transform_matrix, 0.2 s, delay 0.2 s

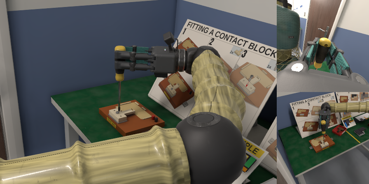R 739 -148 212, -59 81 0, 81 59 0, 32. Base. Camera 48 -749 529, 72 56 -42, 63 -78 4
matrix: 0.001 0.806 -0.592 0.739 0.000 0.592 0.806 -0.148 1.000 -0.001 0.000 0.212; gripper: 0.032
base: 0.000 0.000 0.000

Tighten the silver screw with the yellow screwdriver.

matrix: 0.002 0.805 -0.593 0.735 0.006 0.593 0.805 -0.148 1.000 -0.005 -0.004 0.211; gripper: 0.023
